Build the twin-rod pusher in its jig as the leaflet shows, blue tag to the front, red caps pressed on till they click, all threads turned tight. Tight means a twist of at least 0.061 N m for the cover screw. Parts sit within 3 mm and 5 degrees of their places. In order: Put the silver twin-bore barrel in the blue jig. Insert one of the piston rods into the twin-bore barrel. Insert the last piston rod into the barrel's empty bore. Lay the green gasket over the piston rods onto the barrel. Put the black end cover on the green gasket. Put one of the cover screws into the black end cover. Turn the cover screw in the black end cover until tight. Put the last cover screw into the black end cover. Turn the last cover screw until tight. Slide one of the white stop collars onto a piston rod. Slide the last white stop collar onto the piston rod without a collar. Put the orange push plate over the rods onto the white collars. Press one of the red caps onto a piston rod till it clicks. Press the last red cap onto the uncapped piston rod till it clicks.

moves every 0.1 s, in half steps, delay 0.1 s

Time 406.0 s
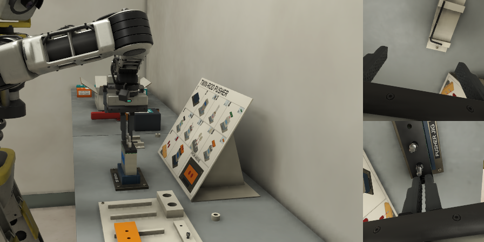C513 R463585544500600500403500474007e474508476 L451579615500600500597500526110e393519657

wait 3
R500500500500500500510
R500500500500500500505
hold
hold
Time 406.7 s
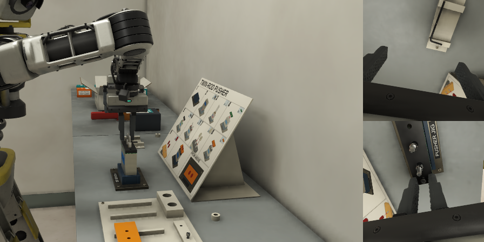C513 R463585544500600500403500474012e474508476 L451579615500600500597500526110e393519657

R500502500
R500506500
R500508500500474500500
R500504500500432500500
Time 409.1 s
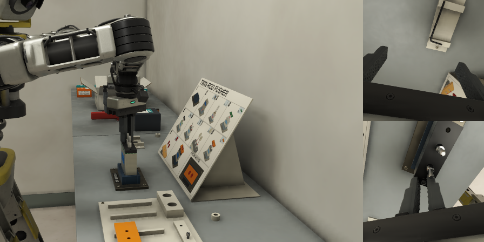C513 R463586544500600500442500418013e475511475 L451579615500600500597500526110e393519657

R500500500500588500500
R500500500500608500500
R500500500500610500500
R500500500500612500500e496484505
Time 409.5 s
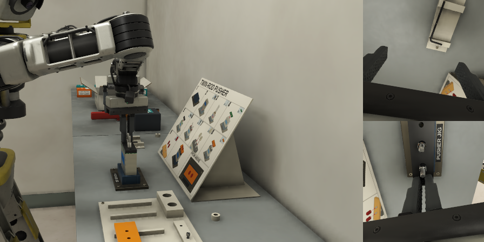C513 R463586544500600500406500466007e474509476 L451579615500600500597500526110e393519657

R500500500500612500500
R500500500500610500500
R500500500500562500510
R500500500500474500505
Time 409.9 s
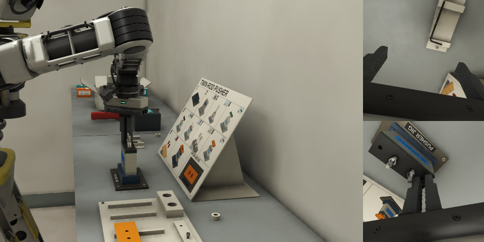C513 R463586544500600500409500542007e474506477 L451579615500600500597500526110e393519657

R500500500500412500500e502508497
R500500500500392500500
R500500500500390500500
R500500500500388500500
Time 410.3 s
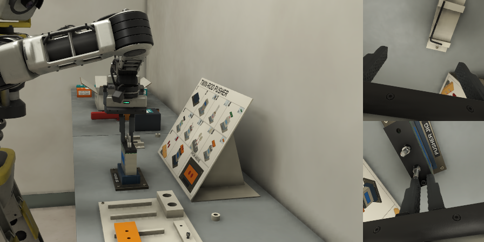C513 R463586544500600500401500483012e474508476 L451579615500600500597500526110e393519657

R500500500500388500500e501506498
R500500500500390500500
R500500500500438500488
R500500500500526500500
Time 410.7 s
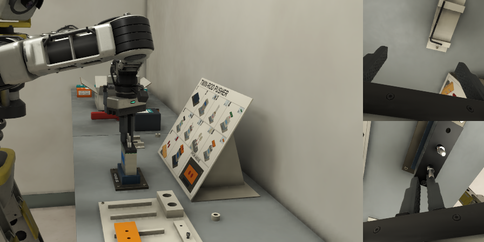C513 R463586544500600500442500418009e474510475 L451579615500600500597500526110e393519657

R500500500500588500500
R500500500500608500500
R500500500500610500500e496484505
R500500500500612500500
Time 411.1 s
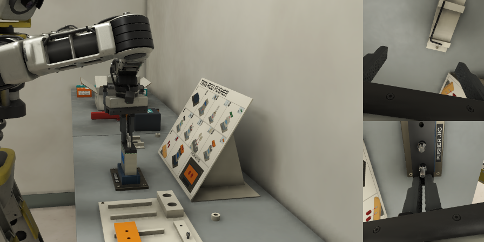C513 R463586544501600500406500466007e474509476 L451579615500600500597500526110e393519657

R500500500500612500500
R500500500502610501500
R500500500502562501510
R500500500500476500506e500500500
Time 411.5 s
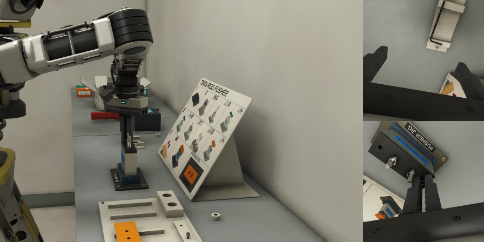C513 R463586544500600500409500542007e474507476 L451579615500600500597500526110e393519657

R500500500500412500500
R500500500500390500500
R500500500500388500500e502510497
R500500500500390500500
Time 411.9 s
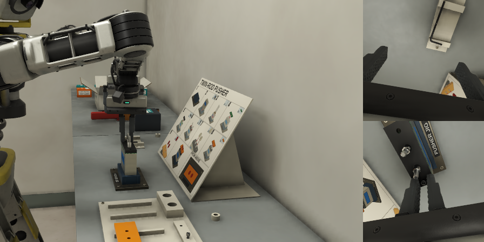C513 R463586544500600500402500483013e474508476 L451579615500600500597500526110e393519657

R500500500498390499500
R500500500500390500500
R500500500500438500487
R501500498500524500500e498492503
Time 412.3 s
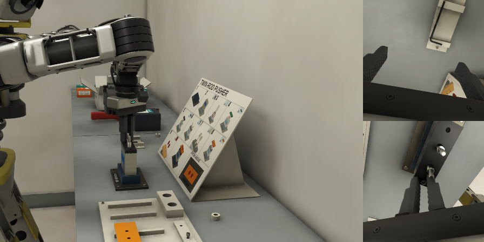C513 R463586544500600500442500418013e475511475 L451579615500600500597500526110e393519657

R500500500500586500500
R500500500500610500500
R500500500500612500500
R500500500500610500500
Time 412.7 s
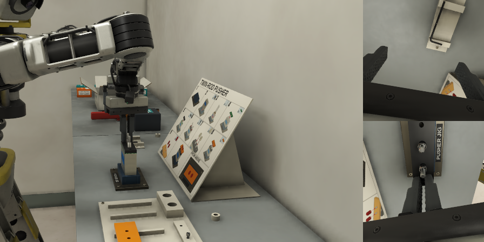C513 R463586544500600500406500466007e474509476 L451579615500600500597500526110e393519657

R500500500500610500500e496482502
R500500500500612500500
R500500500500562500510
R500500500500474500506
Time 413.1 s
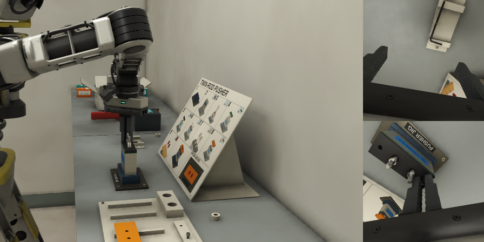C513 R463586544500600500409500542007e474506477 L451579615500600500597500526110e393519657

R500500500500412500500
R500500500500392500500
R500500500500390500500e502508497
R500500500500388500500
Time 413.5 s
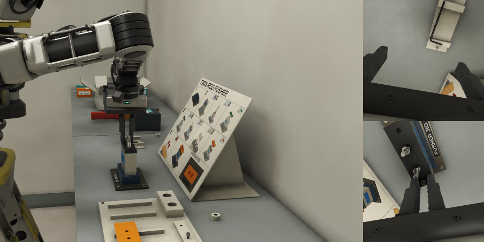C513 R463586544500600500401500483013e474509476 L451579615500600500597500526110e393519657

R500500500500388500500
R500500500500390500500
R500500500500414500500
R500500500500458500500
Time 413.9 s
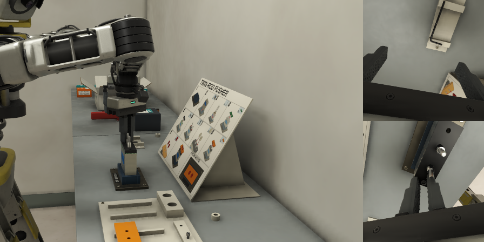C513 R463586544500600500444500417013e475511475 L451579615500600500597500526110e393519657

R500500500500488500500
hold
hold
R500500500500546500487e498488503
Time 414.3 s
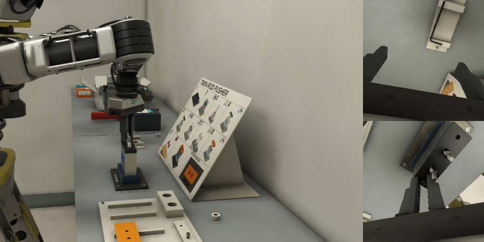C513 R463586544500600500454500411013e475512475 L451579615500600500597500526110e393519657

R500500500500592500500
R500498500500610500500
R500498500500612500500
R500498500500612500500e495484506
